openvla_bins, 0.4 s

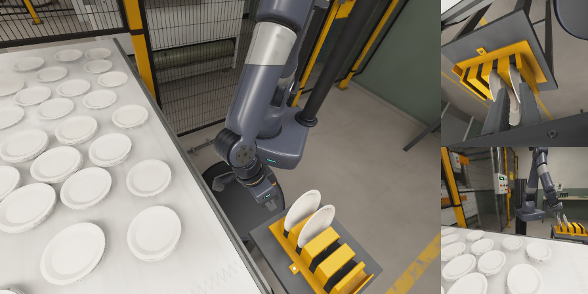R 130 149 555, 45 67 59, -32 -50 81, 16. Camera 1438, 8 -65 -75

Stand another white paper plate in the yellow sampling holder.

61 109 154 107 146 168 36
